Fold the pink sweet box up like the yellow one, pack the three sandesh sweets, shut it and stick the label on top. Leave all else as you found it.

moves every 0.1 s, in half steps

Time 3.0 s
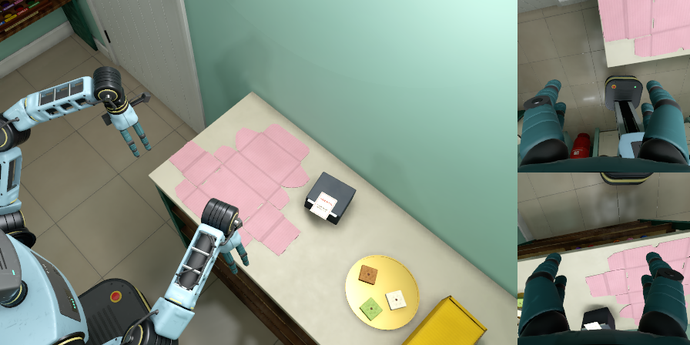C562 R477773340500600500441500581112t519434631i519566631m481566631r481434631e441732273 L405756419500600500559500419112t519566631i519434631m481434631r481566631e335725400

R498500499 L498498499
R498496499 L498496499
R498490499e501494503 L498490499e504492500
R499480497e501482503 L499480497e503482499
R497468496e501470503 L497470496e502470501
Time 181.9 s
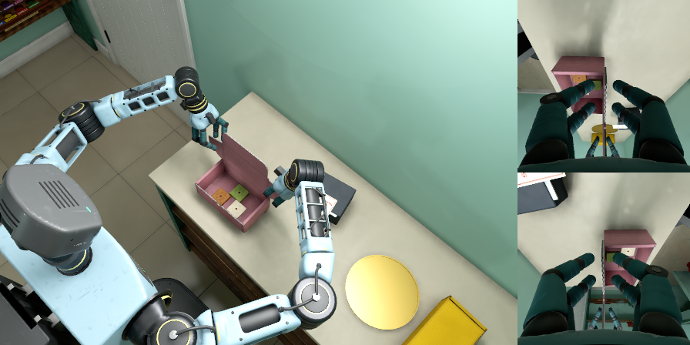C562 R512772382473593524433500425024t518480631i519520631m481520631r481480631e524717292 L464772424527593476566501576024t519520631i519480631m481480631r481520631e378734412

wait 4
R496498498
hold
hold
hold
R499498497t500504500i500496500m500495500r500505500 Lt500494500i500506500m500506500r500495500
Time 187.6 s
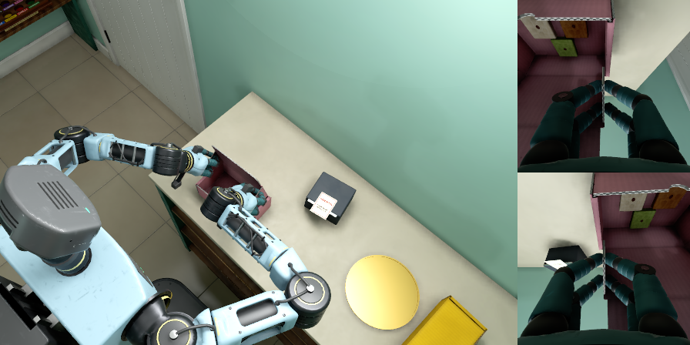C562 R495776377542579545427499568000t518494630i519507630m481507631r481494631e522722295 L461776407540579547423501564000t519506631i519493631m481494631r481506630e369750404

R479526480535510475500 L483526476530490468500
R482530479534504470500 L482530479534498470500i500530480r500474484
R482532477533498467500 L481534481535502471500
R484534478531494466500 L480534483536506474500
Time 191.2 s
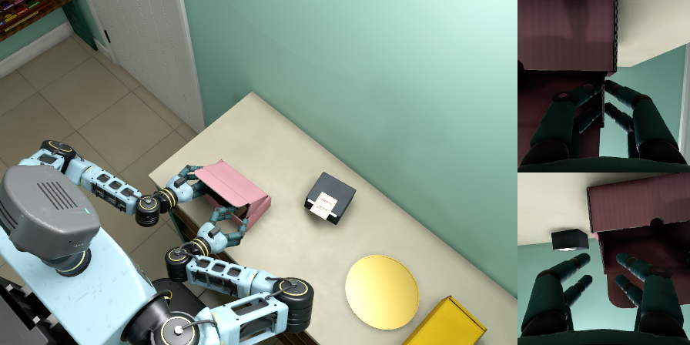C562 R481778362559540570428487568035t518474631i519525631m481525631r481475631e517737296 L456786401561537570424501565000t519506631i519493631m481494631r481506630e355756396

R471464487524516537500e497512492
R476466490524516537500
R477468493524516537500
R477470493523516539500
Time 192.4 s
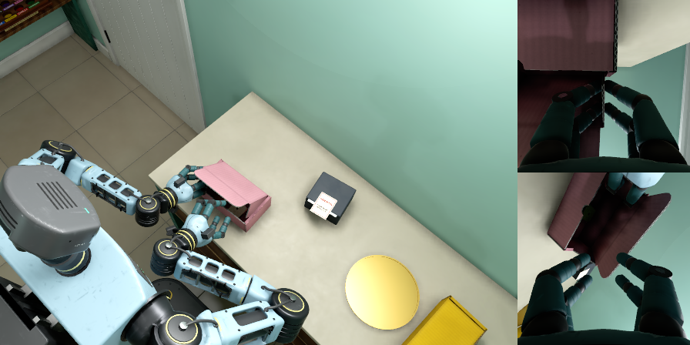C562 R471766363548549573481425563035t518474631i519525631m481525631r481475631e513745291 L456786401561537570424501565000t519506631i519493631m481494631r481506630e355756396

R485486515523514539500
R486486513524516537500
R485484515524516537500
R486486513524516537500e488516496
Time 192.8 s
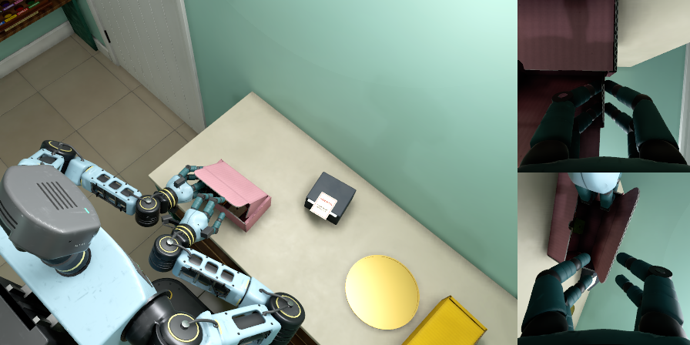C562 R468763366544550575505415553035t518474631i519525631m481525631r481475631e511749290 L456786401561537570424501565000t519506631i519493631m481494631r481506630e355756396

R485486515523516539500e490514497
R485486515523514539500
R489488517522514536500
R502502530513510527500
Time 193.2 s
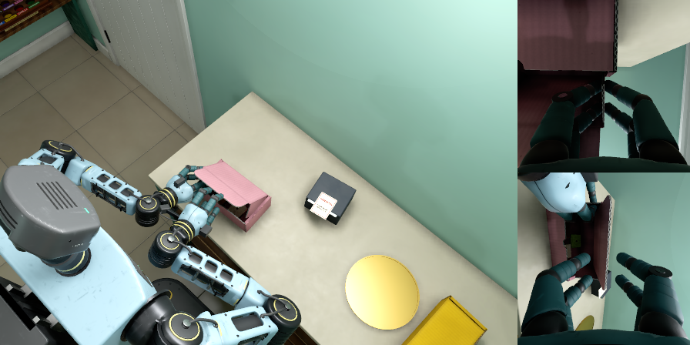C562 R466761369539549578529413540035t518474631i519525631m481525631r481475631e509752289 L456786401561537570424501565000t519506631i519493631m481494631r481506630e355756396

R516520547502506517500
R528532559494502511500
R530536560492500507500
R522524541
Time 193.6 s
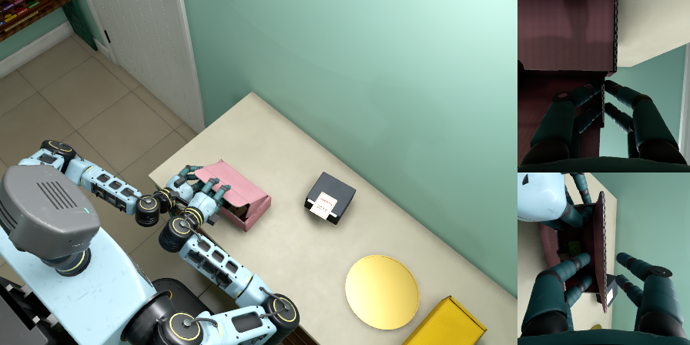C562 R470766377538553576536416541035t518474631i519525631m481525631r481475631e508753290 L456786401561537570424501565000t519506631i519493631m481494631r481506630e355756396

R512512520
R503502504500498500500e506492501
hold
hold
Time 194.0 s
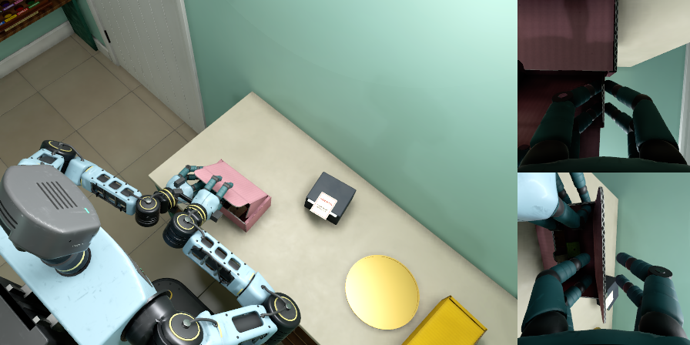C562 R471767380537554575536417542035t518474631i519525631m481525631r481475631e508752290 L456786401561537570424501565000t519506631i519493631m481494631r481506630e355756396

hold
Rt500504500i500495500m500495500r500505500 Lt500485492i500524486m500524486r500480489
Lt500495498i500509496m500509496r500493497
Rt500504500m500495500r500505500 Lt500501500i500499500m500499500r500501500
Rt500504500i500495500m500495500r500505500 Lt500503500i500497500m500497500r500503500
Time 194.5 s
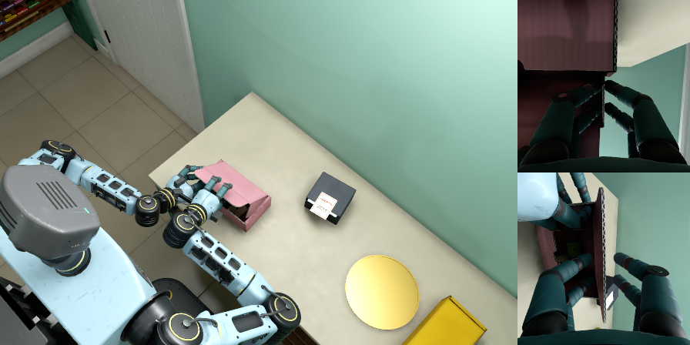C562 R471767380537554575536417542027t518478631i519521631m481521631r481479631e508752290 L456786401561537570424501565000t519507631i519492631m481492631r481508631e355756396

Rt500504500m500495500r500505500 Lt500504500i500495500m500495500r500505500
Rt500504500i500496500m500495500r500505500 Lt500517500i500483500m500483500r500518500
Rt500504501i500501500m500495500r500505500 Lt500520499i500485500r500516500
Rt500504501i500501500m500495500r500505500 Lt500513499m500489500r500511500
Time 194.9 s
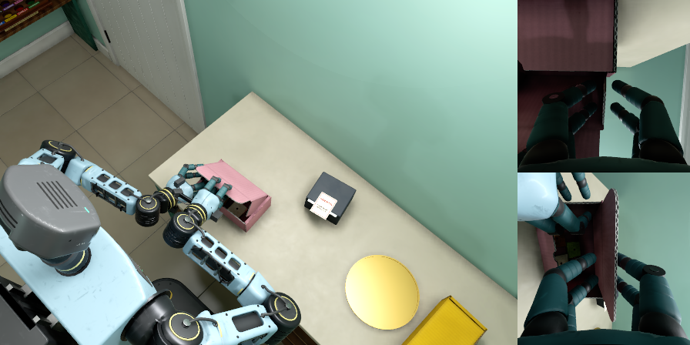C562 R471767380537554575536417542019t518482631i519518631m481516631r481484631e508752290 L456786401561537570424501565020t519518631i519482631m481482631r481518631e355756396

Rt500504500m500500499r500505500 Lt500503500
Rt500506500r500505500
Rt500506500r500505500
Rt500505500r500505500 Lt500499500
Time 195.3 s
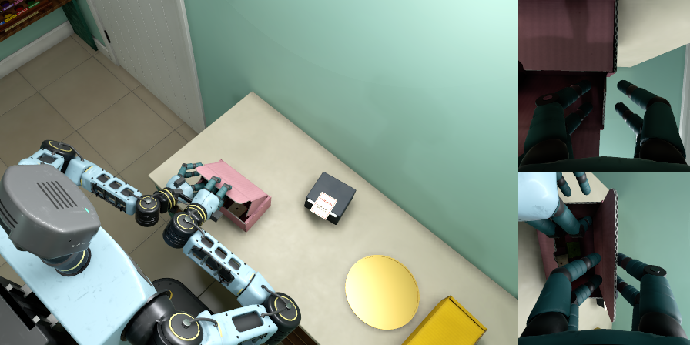C562 R471767380537554575536417542013t518489631i519519631m481516631r481491631e508752290 L456786401561537570424501565034t519526631i519475631m481475631r481525631e355756396

Rt500506500m500501500r500505500
Rt500502499i500497499m500498500r500503499
Rt500506497i500488496m500489497r500510495
Rt500511494i500480492m500480492r500517490
